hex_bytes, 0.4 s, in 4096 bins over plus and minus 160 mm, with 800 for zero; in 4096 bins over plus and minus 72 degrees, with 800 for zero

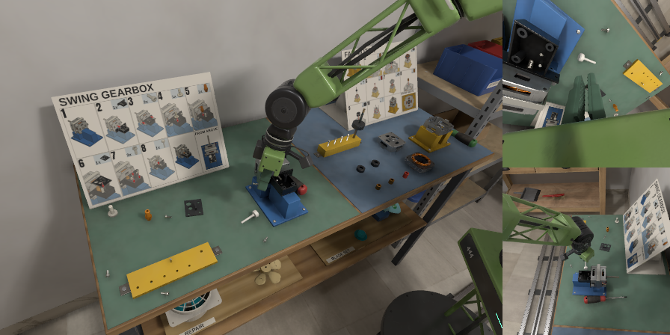R 71 567 545, -16 98 -10, -19 -13 -97, 8. Base. Camera 680, 5 67 74, 100 -8 0

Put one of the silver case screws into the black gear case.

ADE52871E85672FB84FFB800800800
